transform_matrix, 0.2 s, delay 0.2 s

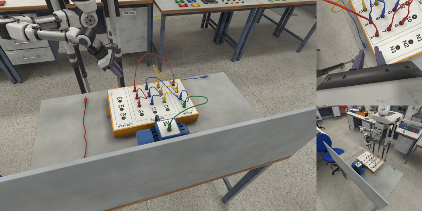R 595 114 149, 14 53 -84, 97 -24 1, 30. Base. Camera 1361 56 746, -63 23 -74, 29 96 5
matrix: 0.195 0.971 0.136 0.595 0.816 -0.237 0.527 0.114 0.545 0.008 -0.839 0.149; gripper: 0.030
base: 0.000 0.000 0.000

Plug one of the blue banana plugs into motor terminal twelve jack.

matrix: 0.185 0.978 0.099 0.565 0.868 -0.209 0.451 0.160 0.462 0.003 -0.887 0.068
